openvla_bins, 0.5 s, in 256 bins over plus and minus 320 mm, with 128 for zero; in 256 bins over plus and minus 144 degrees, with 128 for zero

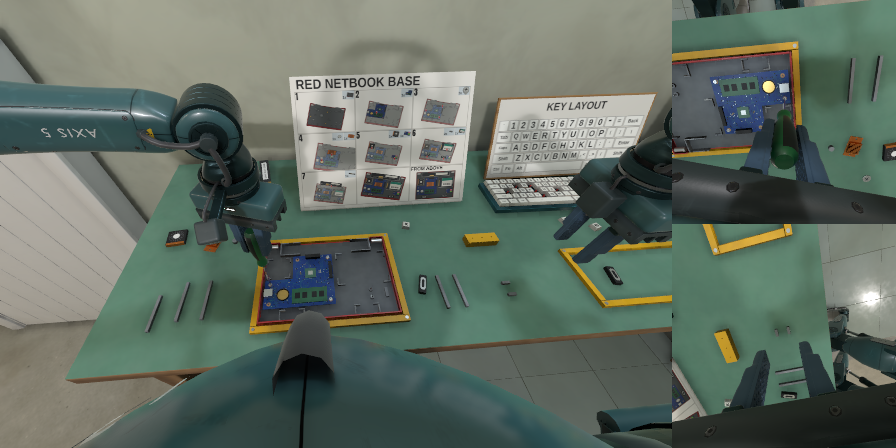R 366 31 406, 0 67 74, 9 74 -66, 34. L -129 35 429, 0 67 74, -97 -17 16, 22. Base. Head -5 48. Camera 1297, 0 -67 -74

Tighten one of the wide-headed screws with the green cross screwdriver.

128 128 128 128 128 128 79 127 128 128 128 90 86 0 128 128 128 128 128
